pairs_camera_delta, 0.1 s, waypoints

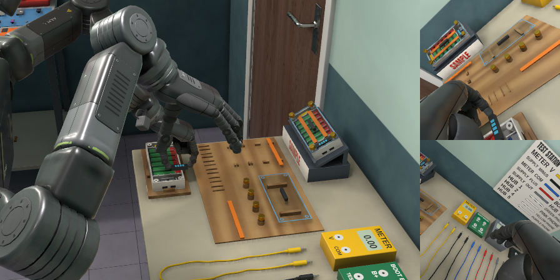R -21 5 951, 0 85 52, 98 -10 17, 96, tips 15 -12 123, 21 106 124, 4 106 125, -13 107 122, -28 104 102. L -74 57 1429, 0 86 52, -98 9 -15, 23, tips 15 -20 125, 15 -73 126, 6 -43 71, -10 -41 63, -21 -40 57. Base. Camera 856, 0 -85 -52

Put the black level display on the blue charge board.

R: position x=+0 y=+1 z=+0 rotation rx=-0.2 ry=+0.0 rz=+0.1 | L: position x=-30 y=+13 z=+3 rotation rx=+0.4 ry=+0.0 rz=+0.0 grip=-2 thumb thumb_x=+0 thumb_y=-1 thumb_z=+0 index index_x=+0 index_y=+2 index_z=+0 middle middle_x=+0 middle_y=+0 middle_z=+0 ring ring_x=+0 ring_y=+0 ring_z=+1 little little_x=+0 little_y=+0 little_z=+0 | base forward=+0 left=+0 turn_left=+0.0
